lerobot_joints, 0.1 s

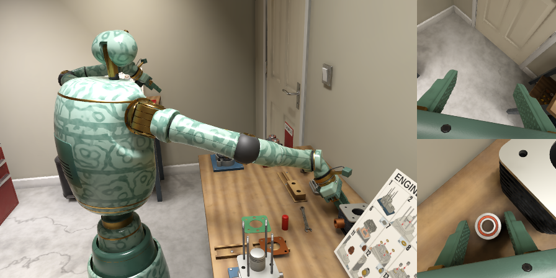R joints 73 59 -85 50 70 -61 -87, 554 -675 17, 24 -53 -81, -91 -41 0, 49. L joints 46 96 -23 126 -123 72 16, 483 413 306, 70 -3 -72, -4 -100 -1, 79. Torso joints 297. Base. Camera -406 -1128 691, 58 72 -37, 76 -64 -6
{"right_j1.pos": 72.6, "right_j2.pos": 58.7, "right_j3.pos": -85.2, "right_j4.pos": 50.4, "right_j5.pos": 69.6, "right_j6.pos": -61.3, "right_j7.pos": -87.2, "right_grip.pos": 45, "left_j1.pos": 45.7, "left_j2.pos": 95.7, "left_j3.pos": -23.1, "left_j4.pos": 126.0, "left_j5.pos": -123.0, "left_j6.pos": 72.0, "left_j7.pos": 16.2, "left_grip.pos": 72, "t1.pos": 296.8, "forward.pos": 0.0, "left.pos": 0.0, "turn_left.pos": 0.0}

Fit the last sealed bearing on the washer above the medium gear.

{"right_j1.pos": 72.6, "right_j2.pos": 58.8, "right_j3.pos": -85.2, "right_j4.pos": 50.7, "right_j5.pos": 69.6, "right_j6.pos": -61.5, "right_j7.pos": -87.1, "right_grip.pos": 8, "left_j1.pos": 45.7, "left_j2.pos": 95.7, "left_j3.pos": -23.0, "left_j4.pos": 126.0, "left_j5.pos": -123.0, "left_j6.pos": 72.0, "left_j7.pos": 16.2, "left_grip.pos": 72, "t1.pos": 296.8, "forward.pos": 0.1, "left.pos": 0.0, "turn_left.pos": 0.0}
